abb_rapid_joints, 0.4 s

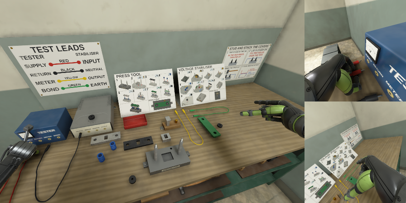R joints 58 91 -53 131 41 -48 132, 492 -332 314, 66 56 -50, 65 -76 -1, 72, tips 15 -12 123, 15 106 124, 6 43 74, -10 40 66, -21 39 60. L joints -5 53 8 84 9 -71 116, 398 675 3, 46 17 -87, 30 -95 -2, 12, tips 17 -27 106, 18 -65 107, 7 -43 74, -10 -40 66, -21 -39 59. Torso joints 468. Base. Camera 106 6 602, 80 8 -59, 9 -100 0
T_ROB_R: MoveAbsJ [58.1,91.3,-53.0,130.9,40.5,-47.9,132.1], vmax, fine, tool0;
T_ROB_R: g_MoveTo 71.7;
T_ROB_R: Set_thumb [15.1,-12.3,123.0];
T_ROB_R: Set_index [15.3,105.6,123.8];
T_ROB_R: Set_middle [6.3,43.2,74.3];
T_ROB_R: Set_ring [-9.6,40.2,66.0];
T_ROB_R: Set_little [-20.9,38.9,59.8];
T_ROB_L: MoveAbsJ [-5.1,53.3,8.1,83.8,8.9,-70.8,116.3], vmax, fine, tool0;
T_ROB_L: g_MoveTo 12.2;
T_ROB_L: Set_thumb [17.4,-27.0,106.0];
T_ROB_L: Set_index [17.6,-65.4,107.2];
T_ROB_L: Set_middle [6.6,-43.2,74.3];
T_ROB_L: Set_ring [-10.0,-40.1,66.3];
T_ROB_L: Set_little [-21.4,-39.0,59.3];
Set_torso [467.7];
Set_base [0.0,0.0,0.0];

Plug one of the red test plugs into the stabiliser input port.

T_ROB_R: MoveAbsJ [58.1,91.4,-53.1,130.9,40.4,-47.8,132.2], vmax, fine, tool0;
T_ROB_R: g_MoveTo 71.2;
T_ROB_R: Set_thumb [14.9,-12.0,123.1];
T_ROB_R: Set_index [15.4,105.7,124.1];
T_ROB_R: Set_middle [6.3,43.2,74.6];
T_ROB_R: Set_ring [-9.7,40.2,66.0];
T_ROB_R: Set_little [-21.0,38.6,60.3];
T_ROB_L: MoveAbsJ [-5.5,54.0,7.6,84.4,10.5,-71.3,117.0], vmax, fine, tool0;
T_ROB_L: g_MoveTo 13.2;
T_ROB_L: Set_thumb [17.3,-27.0,106.0];
T_ROB_L: Set_index [16.9,-67.0,108.6];
T_ROB_L: Set_middle [6.6,-43.3,73.6];
T_ROB_L: Set_ring [-10.0,-40.2,65.4];
T_ROB_L: Set_little [-20.7,-39.1,58.8];
Set_base [0.1,0.1,0.0];
